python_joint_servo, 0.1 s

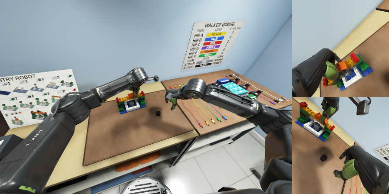R joints 66 57 -66 120 55 -73 47, 479 -198 115, 0 1 -100, 97 25 0, 27, tips 15 18 124, 15 75 125, 7 43 74, -10 40 66, -21 39 59. L joints 80 4 -78 69 38 -93 68, 604 7 110, -4 15 -99, -98 -20 0, 14, tips 16 -27 124, 16 -67 125, 7 -45 63, -10 -43 56, -22 -42 51. Torso joints 394. Base. Camera 106 -12 548, 72 -8 -68, -12 -99 0
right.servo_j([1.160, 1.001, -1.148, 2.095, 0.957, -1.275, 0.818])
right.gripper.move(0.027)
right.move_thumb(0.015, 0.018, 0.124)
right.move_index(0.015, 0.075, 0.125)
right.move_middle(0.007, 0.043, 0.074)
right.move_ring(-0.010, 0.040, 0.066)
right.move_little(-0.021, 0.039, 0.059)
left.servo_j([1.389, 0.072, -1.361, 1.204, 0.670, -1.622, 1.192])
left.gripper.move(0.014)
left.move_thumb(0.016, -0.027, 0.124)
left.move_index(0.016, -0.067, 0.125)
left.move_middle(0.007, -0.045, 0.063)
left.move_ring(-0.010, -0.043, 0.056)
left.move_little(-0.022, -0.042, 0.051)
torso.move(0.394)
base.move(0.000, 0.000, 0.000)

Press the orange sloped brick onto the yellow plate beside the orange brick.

right.servo_j([1.160, 1.000, -1.148, 2.094, 0.957, -1.275, 0.817])
right.move_thumb(0.016, 0.018, 0.124)
right.move_ring(-0.010, 0.041, 0.065)
right.move_little(-0.021, 0.039, 0.060)
left.servo_j([1.386, 0.074, -1.361, 1.207, 0.669, -1.622, 1.194])
left.gripper.move(0.000)
left.move_thumb(0.018, -0.049, 0.117)
left.move_index(0.018, -0.045, 0.118)
left.move_ring(-0.011, -0.042, 0.056)
